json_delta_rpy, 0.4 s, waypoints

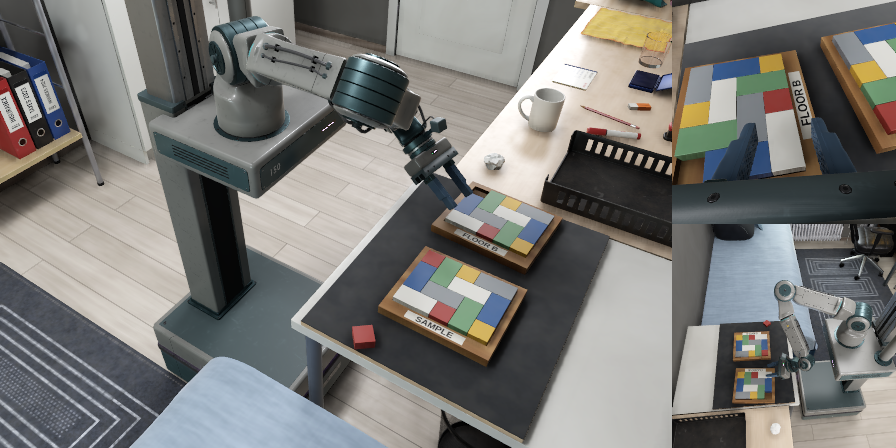R 505 126 95, 80 -14 -58, -17 -98 0, 49. Base. Camera 797 -791 852, -41 62 -67, 84 55 0

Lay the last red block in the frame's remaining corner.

{"arm": {"position": {"x": -16.2, "y": -158.6, "z": -1.1}, "rotation": {"roll": -0.2, "pitch": 1.5, "yaw": -20.1}}}
